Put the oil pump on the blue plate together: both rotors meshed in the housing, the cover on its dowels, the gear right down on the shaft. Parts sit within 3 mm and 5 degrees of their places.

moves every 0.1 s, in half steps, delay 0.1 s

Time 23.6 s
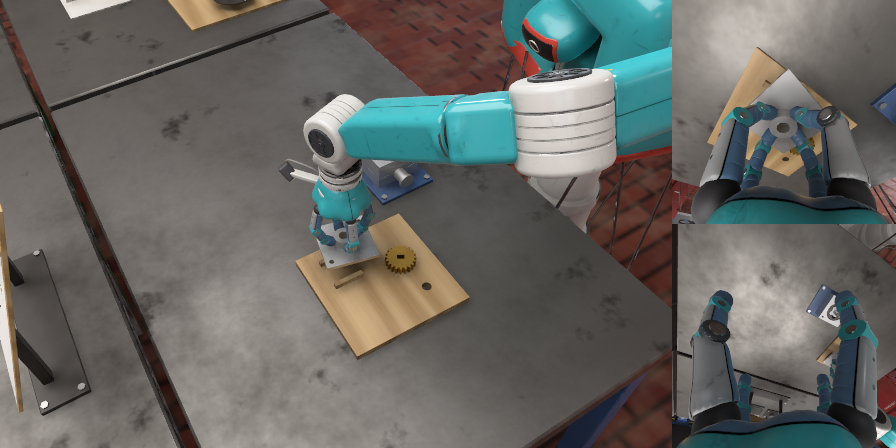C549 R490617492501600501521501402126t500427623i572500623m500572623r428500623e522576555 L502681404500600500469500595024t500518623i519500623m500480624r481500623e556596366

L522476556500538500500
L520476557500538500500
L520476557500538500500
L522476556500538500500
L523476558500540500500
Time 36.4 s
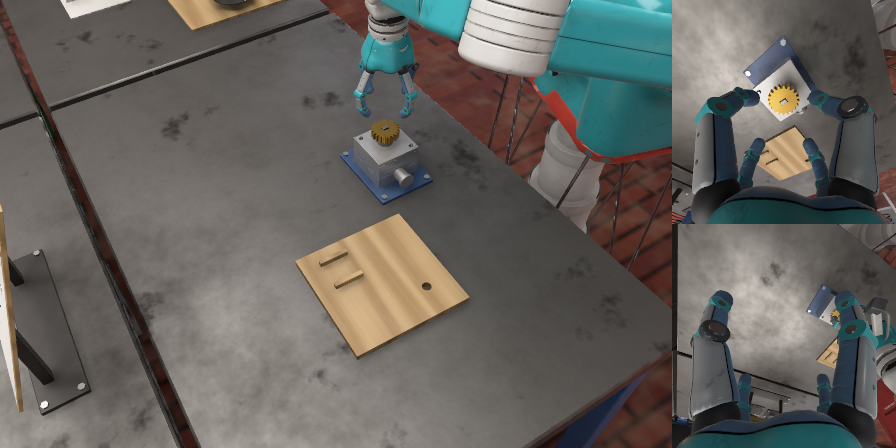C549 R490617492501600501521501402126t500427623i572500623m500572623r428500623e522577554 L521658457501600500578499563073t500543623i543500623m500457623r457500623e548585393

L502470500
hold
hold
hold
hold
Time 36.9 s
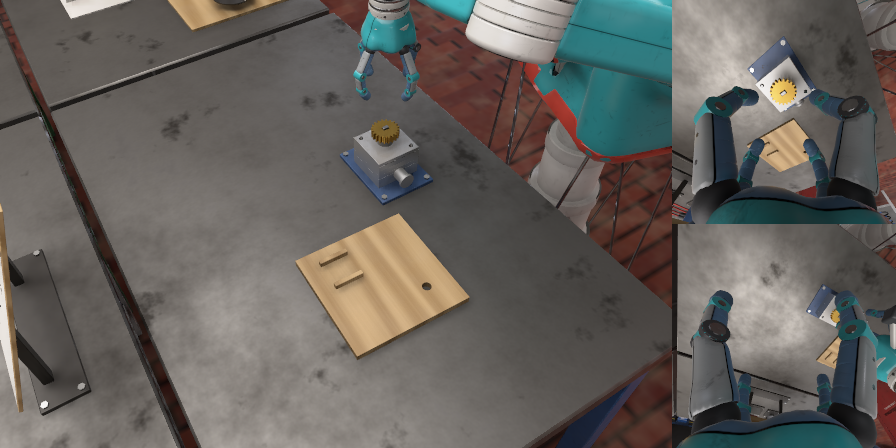C549 R490618492501600501521501402126t500427623i572500623m500572623r428500623e522577555 L521651457501600500578499563074t500544623i544500623m500456623r456500623e549582393

hold
hold
hold
hold
hold
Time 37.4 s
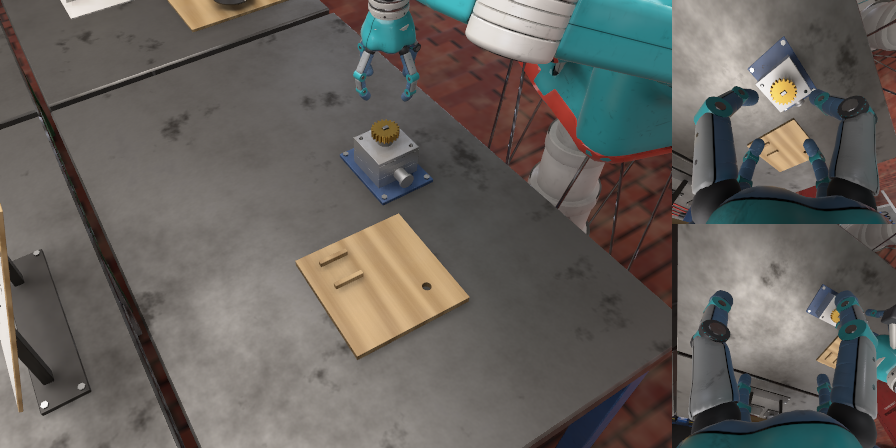C549 R490618492501600501521501402126t500427623i572500623m500572623r428500623e522577555 L521651457501600500578499563074t500544623i544500623m500456623r456500623e549582393

hold
hold
hold
hold
hold
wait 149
done
